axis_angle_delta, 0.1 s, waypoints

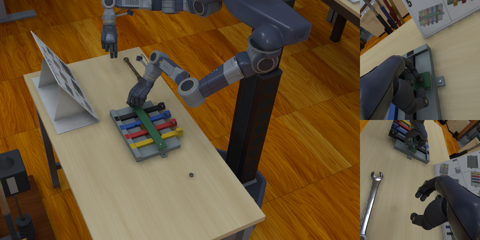R 444 -438 972, 0 0 -100, 36 93 0, 35, tips 14 22 124, 24 71 125, 7 71 126, -10 40 66, -22 39 59. L 450 -133 890, 0 0 -100, -95 -30 0, 12, tips 17 -29 106, 17 -69 109, 6 -43 74, -10 -41 66, -21 -39 60. Base. Camera 1057 1319 2307, -36 -63 -69, -89 45 5

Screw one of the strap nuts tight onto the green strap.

right position: 0.0 0.0 0.0; rotation: -0.10 0.85 0.52 0.6; gripper: 3.5; thumb: 0.0 0.0 0.0; index: 0.0 -0.1 0.0; middle: -0.1 -0.1 0.0; ring: 0.0 0.0 0.0; little: 0.1 0.1 -0.1
left position: 0.1 -1.6 0.0; rotation: -0.51 0.65 0.56 0.8; gripper: 1.0; thumb: 0.0 0.1 0.0; index: 0.1 0.4 -0.1; middle: 0.0 0.0 0.0; little: 0.0 0.0 0.0
base: 0.0 0.0 -0.1
